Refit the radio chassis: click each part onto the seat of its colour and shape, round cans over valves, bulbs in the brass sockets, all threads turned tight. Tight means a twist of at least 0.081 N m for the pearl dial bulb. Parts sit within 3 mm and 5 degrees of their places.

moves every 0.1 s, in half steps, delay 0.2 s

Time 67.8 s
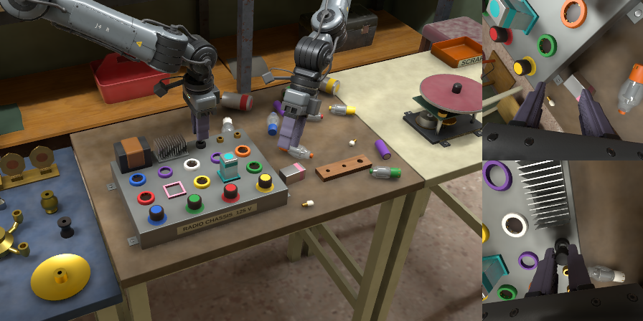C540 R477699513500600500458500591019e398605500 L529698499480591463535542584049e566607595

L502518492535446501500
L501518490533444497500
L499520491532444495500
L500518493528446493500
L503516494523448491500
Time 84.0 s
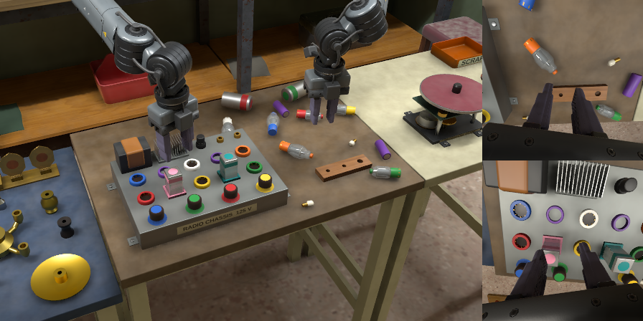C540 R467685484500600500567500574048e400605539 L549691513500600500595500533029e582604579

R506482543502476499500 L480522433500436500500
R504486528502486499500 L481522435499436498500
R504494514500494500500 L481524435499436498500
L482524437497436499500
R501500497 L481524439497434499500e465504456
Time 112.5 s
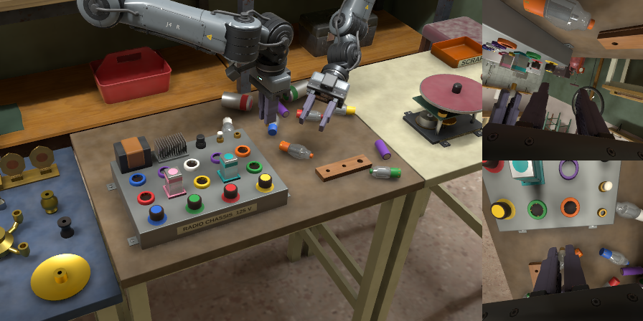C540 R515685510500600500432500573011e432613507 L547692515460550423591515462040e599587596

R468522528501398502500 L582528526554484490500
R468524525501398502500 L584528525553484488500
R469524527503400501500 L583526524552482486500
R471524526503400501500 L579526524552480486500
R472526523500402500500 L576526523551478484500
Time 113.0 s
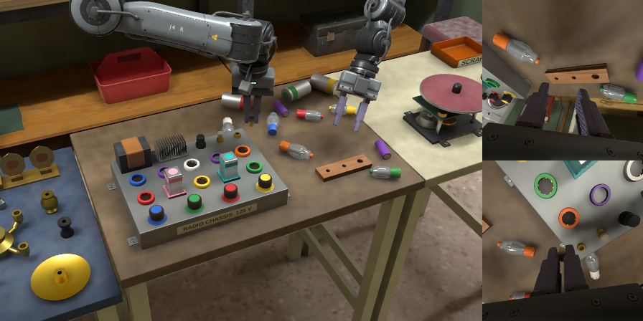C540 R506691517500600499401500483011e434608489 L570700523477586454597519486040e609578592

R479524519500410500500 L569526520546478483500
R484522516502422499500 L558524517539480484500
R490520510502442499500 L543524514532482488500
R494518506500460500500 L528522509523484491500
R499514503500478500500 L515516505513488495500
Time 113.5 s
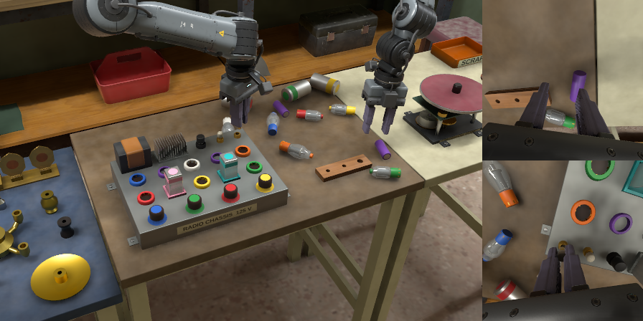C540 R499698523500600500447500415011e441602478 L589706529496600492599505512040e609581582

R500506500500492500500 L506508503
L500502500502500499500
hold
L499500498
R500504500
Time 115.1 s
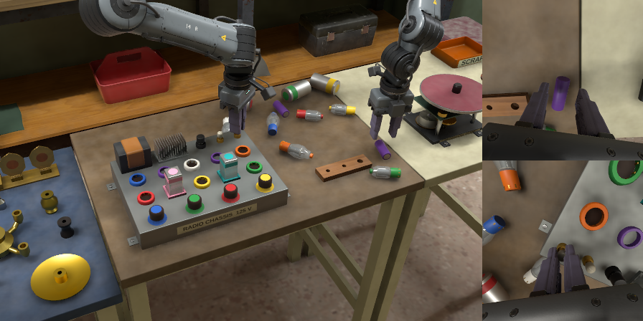C540 R499702523499600499439499421011e439605482 L592711529500600500598500518040e606586578

R501504502500614500500 L500530500
R501504502500614500500 L501522502499500498460e492510486
R501504502502614499500 L501510502
R501504502502616499500
R501504502500614500500 L501500502
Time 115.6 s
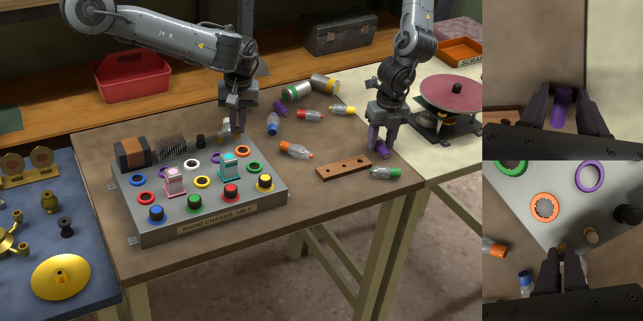C540 R499702523500600500402500517011e424610497 L592719530500600500598500518040e602589575

R501504502500614500500
R501504502502614499500
R501502502502614499500
R501502502500614500500
R500502500500616500500
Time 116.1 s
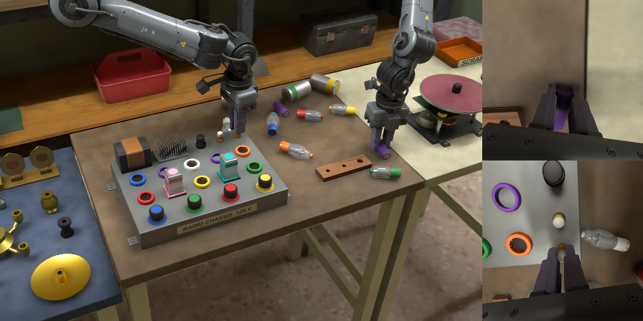C540 R499702523500600500470500595011e417612512 L592719530500600500598500519021e602589575

R500502500502616499500
R500502500502614499500
R500502500502614499500
R500502500502614499500
R500502500500614500500
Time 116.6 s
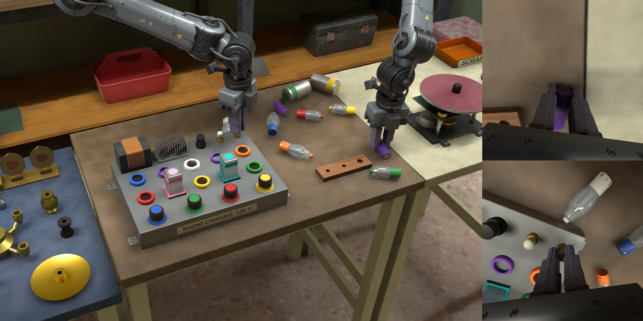C540 R499702523500600500571500571011e416612528 L592719530500600500598500519021e602589575

R500502500501616502500
R500502500502616499500
R500502500502614499500
R500502500502614499500
R498502501500614500500e549474569
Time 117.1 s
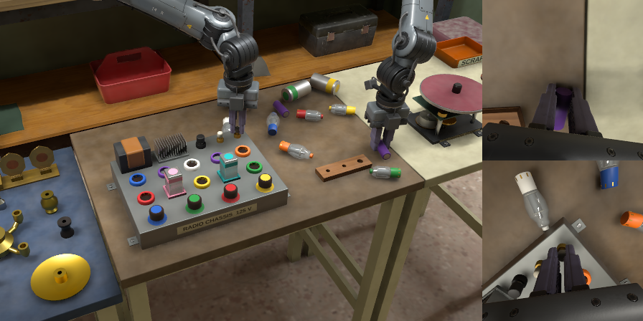C540 R499703523500600499595500470011e425609546 L592719530500600500598500519021e602589575

R498502501500614500500e531482542
R498502501502616499500e510494513
R498502501502616499500e502498503
R499500503500614500500e500500500
R499500503500612500500e501500502
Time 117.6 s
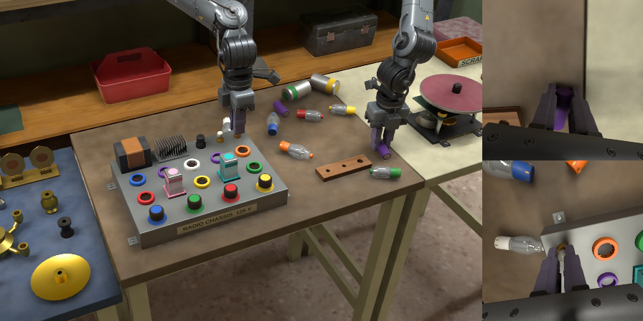C540 R499703523500600500517500401011e432605556 L592719530500600500598500519021e602589575

R499500503502604499500e501500502
R499500503500564500500e500500500
R499500503500522500500
hold
hold
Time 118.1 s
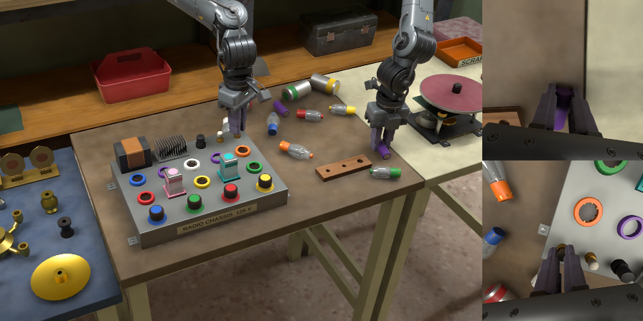C540 R499703523500600499439499421011e432605556 L592719530500600500598500519021e602589575

R499500503502500499510
R499500503502500499509
hold
R499500503501498502500
hold
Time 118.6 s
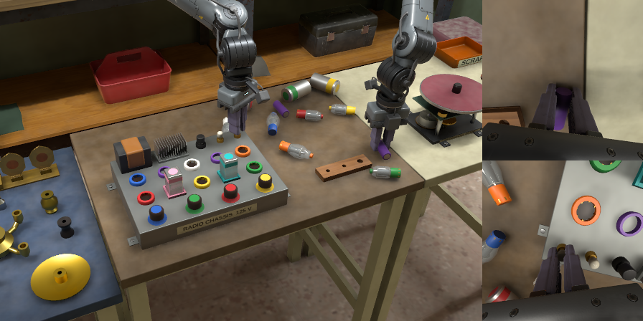C540 R499703523500600499437500422011e432605556 L592719530500600500598500519021e602589575

hold
R501500497502474499500
R501498497500428500500e461518456
R501498497499396498500
R499500498500388500500e451520431
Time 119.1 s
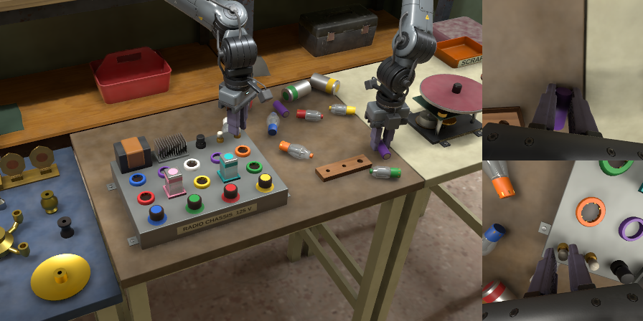C540 R499702523500600500460500408020e429607551 L592719530500600500598500519021e602589575

R500500500500386500500
R499502498502388499500
R500500500503388501500e470510436
R501500502500388500500
R501500497500388500500
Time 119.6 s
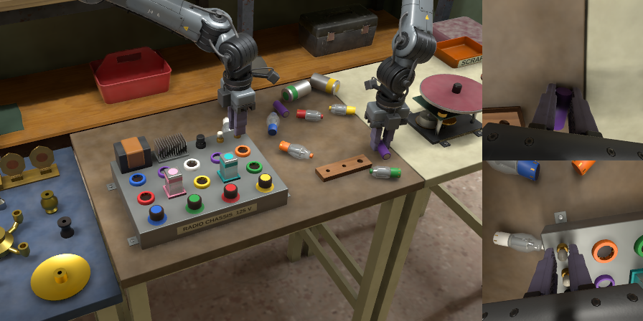C540 R499703523500600500563500423020e418611533 L592719530500600500598500518021e602589575

R503500501502388499500
R502500499502390499500
R500500500501390502500e501500446
R500500500501388502500
R502500499502388499500
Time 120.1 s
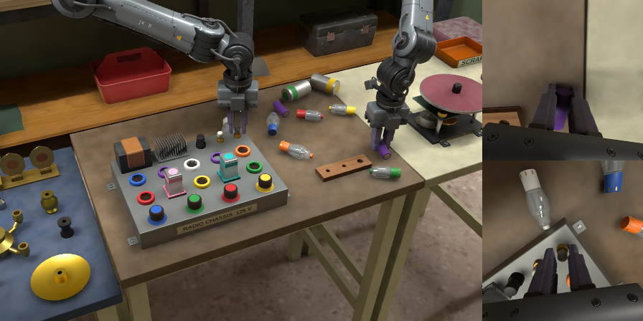C540 R499703523500600499598500520020e416612517 L592719530500600500598500519021e602589575

R501500502502388499500
R501500502501388502500e524496445
R501500502501390502500
R501500502500390500500
R501500502502388499500
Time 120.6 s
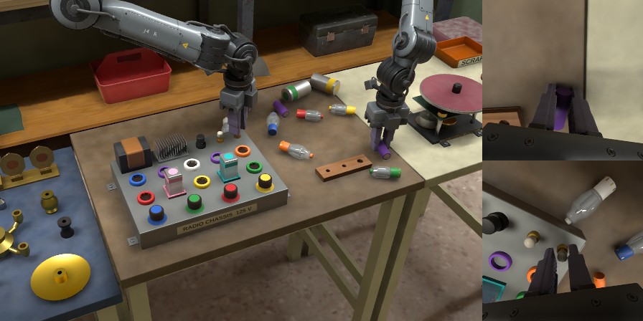C540 R499703523500600500527500596020e421611502 L592719530500600500598500518021e602589575

R502500499501388502500
R500500500501388502500e552482442
R499500503501390502500
R500500500500390500500
R501500502500388500500
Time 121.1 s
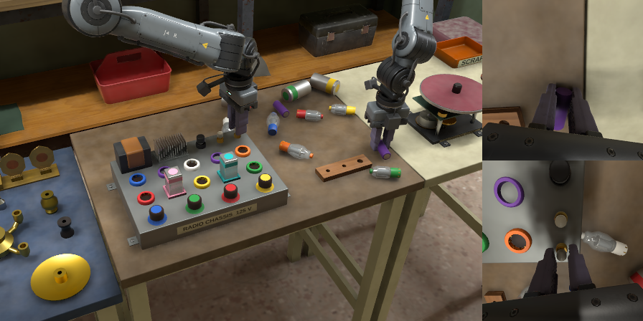C540 R499703523500600500427500569020e434607486 L592719530500600500598500519021e602589575

R500500500501388502500
R500500500501390502500
R499498498500390500500e567462464
R498498501500388500500
R500500500501388502500
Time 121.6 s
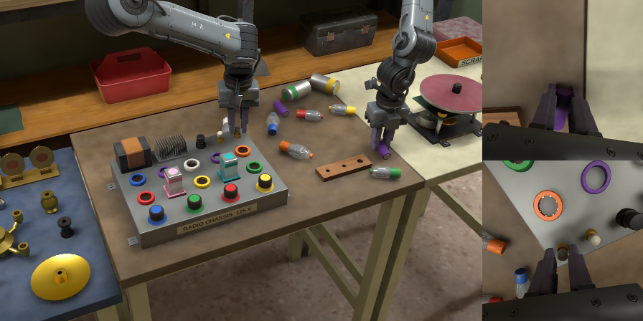C540 R499703523500600499405500467020e451598474 L592719530500600500598500519021e602589575

R500500500501388502500e546474487
R499500498500414500480e518490494
R498500501500460500500
hold
hold
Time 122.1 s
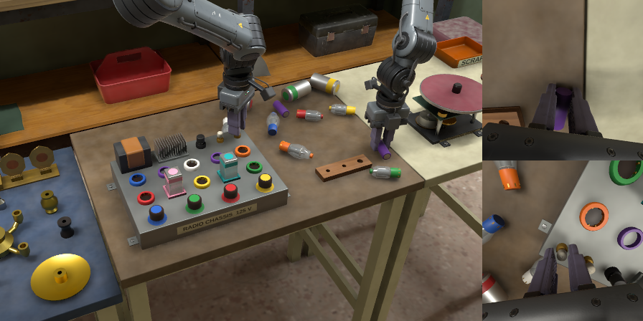C540 R499703523500600499460499408020e461592471 L592719530500600500598500519021e602589575

hold
hold
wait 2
R501500502502548499500
R501500502502598499500
R501500502502612499500
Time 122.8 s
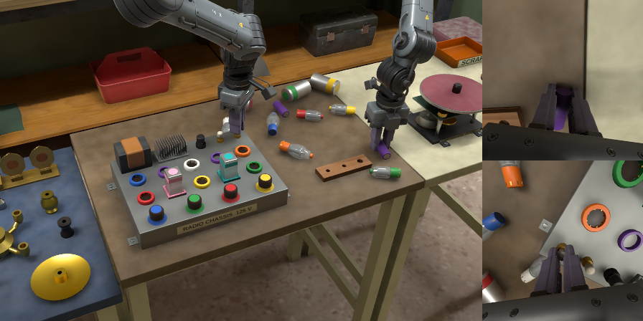C540 R499703523500600499447499415010e458594472 L592719530500600500598500518021e602589575

R501500502500612500500
R501500502500612500500
R501500502502612499500
R501500502502612499500
R501500502500612500500
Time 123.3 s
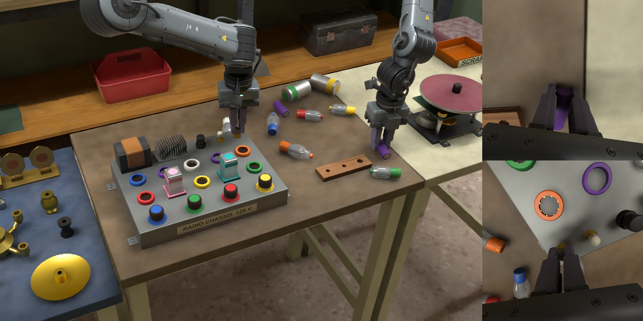C540 R499703523499600500400499508010e440604481 L592719530500600500598500519021e602589575

R500500500500612500500
R500500500499612498500
R500500500499612498500
R500500500500612500500
R500500500500612500500
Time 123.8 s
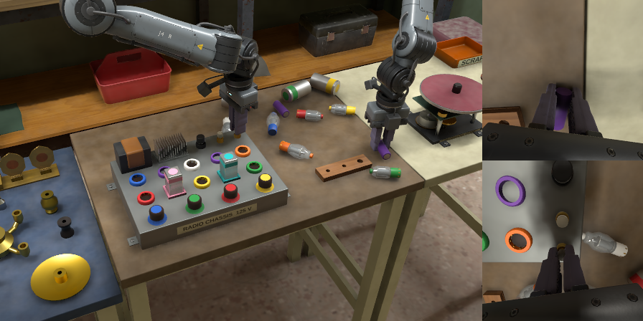C540 R499703523500600500461500592010e425610496 L592719530500600500598500519021e602589575

R500500500500612500500
R498500501500612500500e476504551
R498500501500612500500
R498500501500612500500
R498500501501612502500
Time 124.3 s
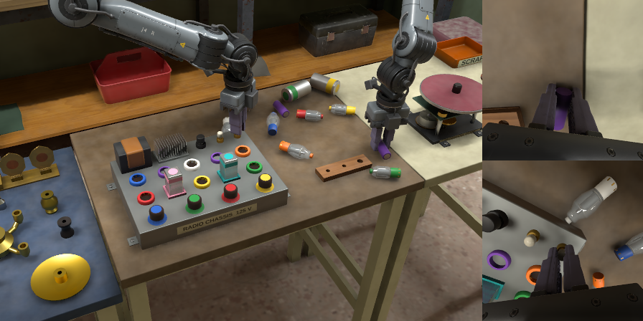C540 R499703523501600500563499577010e417612511 L592719530500600500598500519021e602589575

R498500501501612502500
R499500503501612502500
R499500503501612502500e509498552
R499500503500612500500
R499500503500612500500
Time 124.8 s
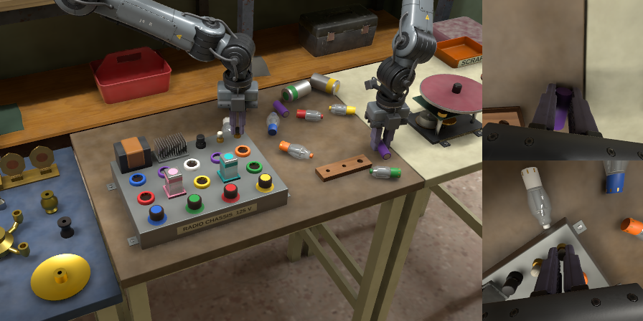C540 R499703523501600500598499480010e416612526 L592719530500600500598500519021e602589575

R499500503503614501500
R501500502500616500500e532490567
R501500502498616501500
R501500502500614500500e545484566
R504500502500614500500
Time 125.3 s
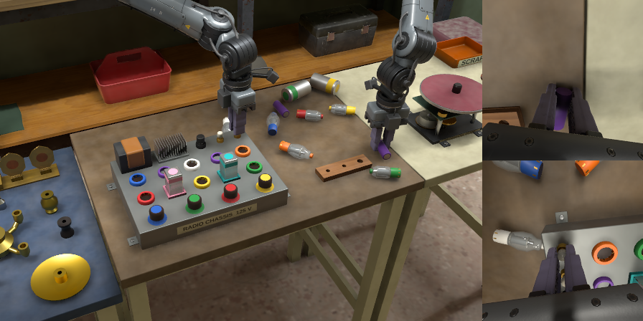C540 R499703523500600500528500404012e423609544 L592719530500600500598500518021e602589575

R501502502498616501500e550478559
R501502502498608501500e528488528
R501502502500568500500e508496507
hold
R502502499500506500500
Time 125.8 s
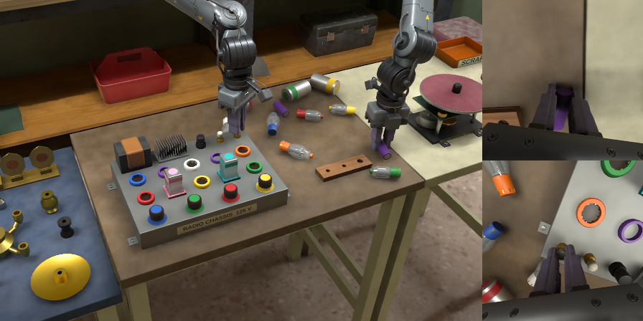C540 R499703523500600500440500420012e432605556 L592719530500600500598500519021e602589575

hold
R502502499500502500529
hold
hold
hold
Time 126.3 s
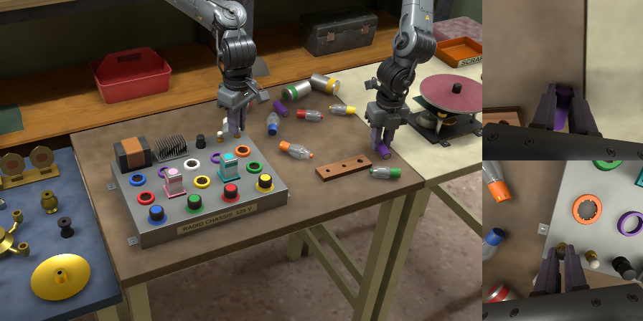C540 R498703523500600501439500421015e432605556 L592719530500600500598500518021e602589575

hold
hold
hold
hold
hold
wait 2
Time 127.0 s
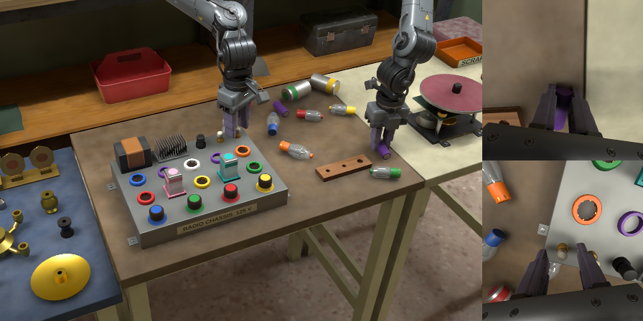C540 R499703523500600500438500421041e432605556 L592719530500600500598500519021e602589575

hold
R500496500
R502480499500494500500
R503464498500486500500
R505462497500466500500
R508466493500442500500e469520446 L500496500
R512468489500422500500e465526423 L495474499
R515468487500410500500e470524416 L488450495498500501500
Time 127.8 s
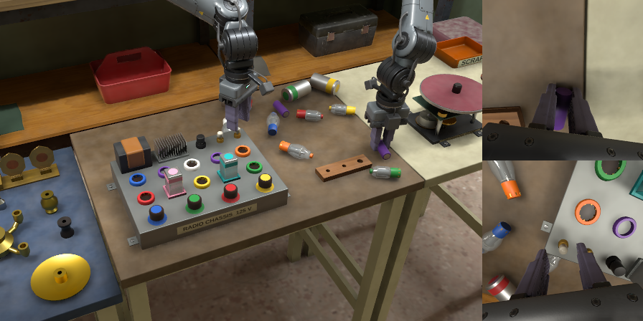C540 R500696523500600500455500411041e427608549 L592719530500600500598500518021e603589575

R519468489500404500500e478518418 L470442492493506504500
R519472489500402500500e483512427 L450446485484516509500
R517474486500404500500 L433452476473520513500
R519476485500404500500 L424456472461522516500
R521478488503404501500 L418462471453524518500
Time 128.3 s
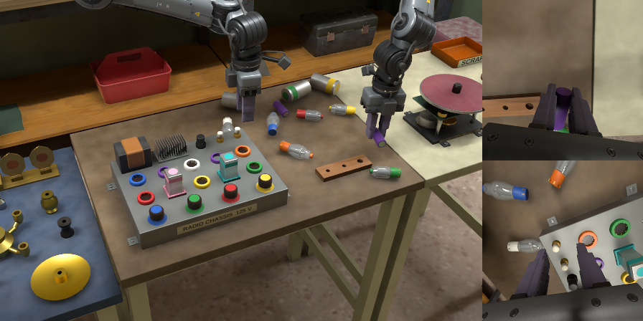C540 R504687519500600499542499409041e421613527 L584706527496599491599505511021e609581583

R521478488503404501500 L416464467450524517500
R521480484500404500500 L416464467446524515500
R522480483500404500500 L416466467445522513500
R523482484502404499500 L419468468444518511500
R525482483502404499500 L421470467442518511500
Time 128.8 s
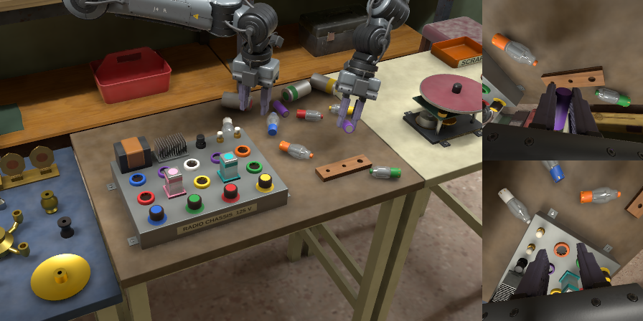C540 R510681515500600499598500480041e422613520 L561695518475584452597519482021e607580593

R523484484500404500500 L422470469441516509500e458544503
R525486483500406500500 L423470471442512508500e450550497
R523488484500416500500 L428472472442510508500
R522490485500430500500 L431474473443508510500
R523492487500446500500 L441478474448504509500
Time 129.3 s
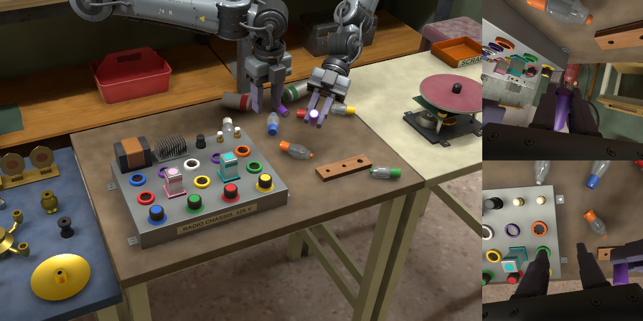C540 R517676511500600500575500566041e428613520 L539687510459545421591511459021e594592594

R524494486500464500500 L454480476457502509500
R530500485500482500500 L467484482467502510500
R536504482500496500460 L479490484474500511500
R525502488 L491496492485500506500
L496498498497500502500
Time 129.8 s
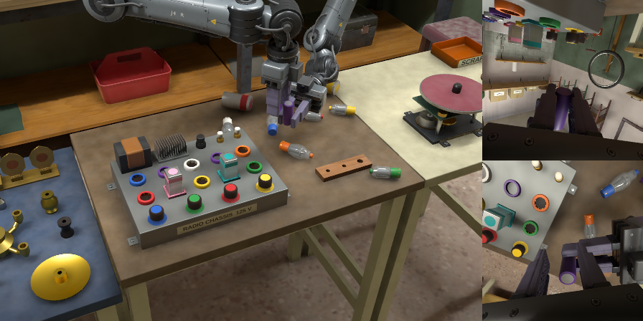C540 R524675506500600500546500589041e436613518 L526681503454504411589500454021e575605590

hold
hold
R501500502
hold
hold
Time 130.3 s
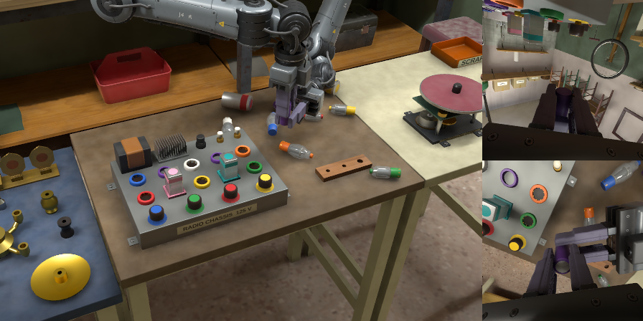C540 R526676505500600500546500589022e437613518 L525681503454500411589500454021e573606590

L499500498500500500515
hold
hold
hold
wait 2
L505502509502500499504
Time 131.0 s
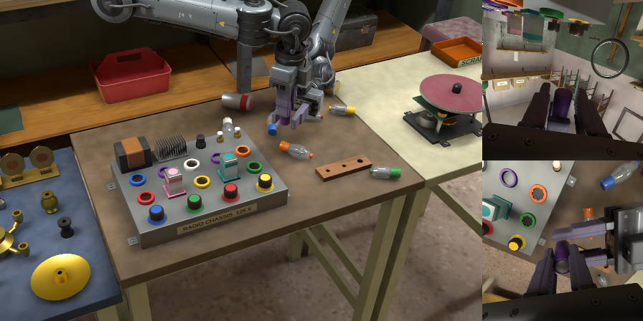C540 R526676505500600500546500589022e437613518 L525681503454500411589500454036e573606589

L512502525506500499500
R490502494500504500500 L519508540517500497500
R472504484500510500500 L519514545533498497500
R445510472500518500500 L517518546545496502500
R414518471500526500500 L514522552553492511500
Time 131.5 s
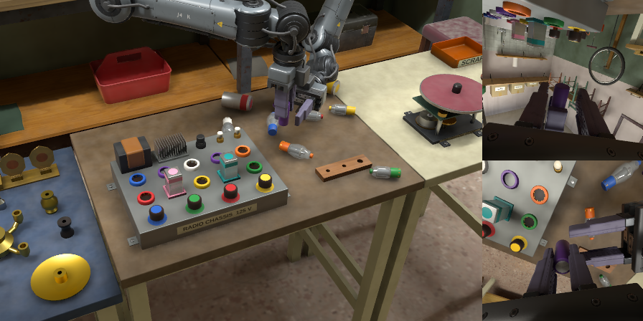C540 R523676503500600500549500587022e435613518 L529683510455513412589505455040e581600595

R393524471500528500500 L513524555557488518500e548456528
R385526472500528500500 L513524555558482520500e541460523
R384528470500528500500 L514524552557478518500
R382530471500528500500 L512524553557476518500
R383530473498528501500 L514524552554472517500
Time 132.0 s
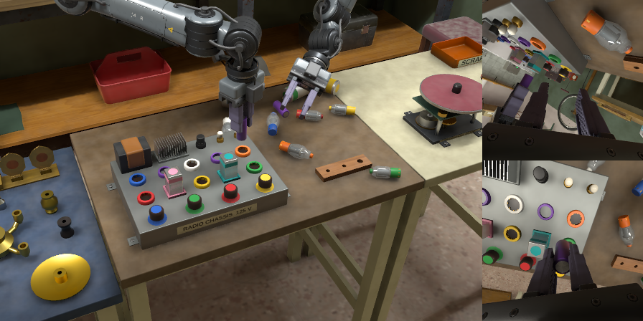C540 R495682495501600501570499571022e411611527 L533689525461552424590537479040e593589603

R387532473498528501500e443474542 L517524553552468514500
R394534476500528500500e461476544 L514524552551464512500
R406532478500526500500e476480542 L513524550550462510500
R428532484498522501500e487486530 L514524552549460509500
R456532491498518501500e495494512 L514522552547458505500
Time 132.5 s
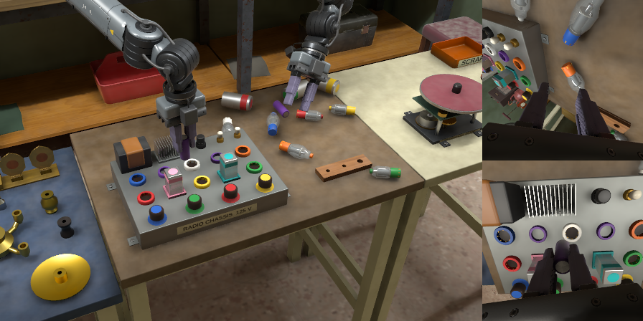C540 R464691488501600500587499550022e398604540 L536696540473580447582548531040e596584607

R479524496500512500500e498498501 L513522550545456502500
R492510498 L513522546542452501500
L511522547540450498500
L513522546538450494500
L510522541534452492500
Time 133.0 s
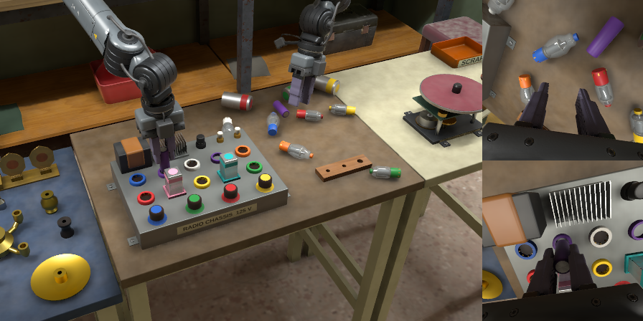C540 R458696487501600500591499542022e397603542 L540702554488597477556526579040e594584609

L510520533530456492500e474522499
L505518525524462493500e477520500
R502500499 L504516514515468494500e476516502
L501512509507478496500
L502506503502490499500
